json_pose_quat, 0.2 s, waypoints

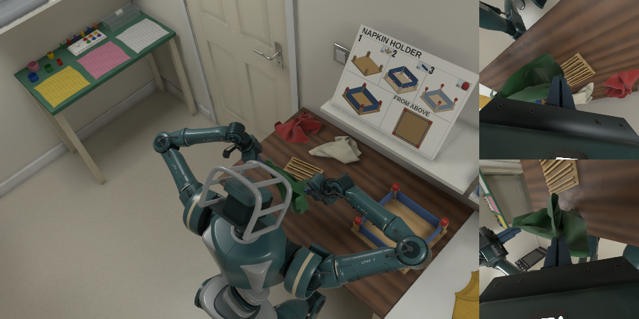R 334 -42 994, 6 68 -73, -4 -73 -68, 2. L 354 186 987, 19 -28 -94, 83 56 -1, 2. Base. Camera -430 -529 2369, 43 45 -78, 59 -80 -14
{"right": {"position": [0.334, -0.042, 0.994], "rotation": [0.364, -0.931, 0.031, -0.021], "gripper": 0.002}, "left": {"position": [0.354, 0.186, 0.987], "rotation": [0.152, 0.460, 0.871, -0.083], "gripper": 0.002}, "base": [0.000, 0.000, 0.000]}

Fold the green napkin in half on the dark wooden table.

{"right": {"position": [0.335, -0.028, 0.978], "rotation": [0.390, -0.918, -0.037, -0.060], "gripper": 0.000}, "left": {"position": [0.351, 0.160, 1.033], "rotation": [0.159, 0.489, 0.852, -0.095], "gripper": 0.003}, "base": [-0.001, 0.000, 0.000]}
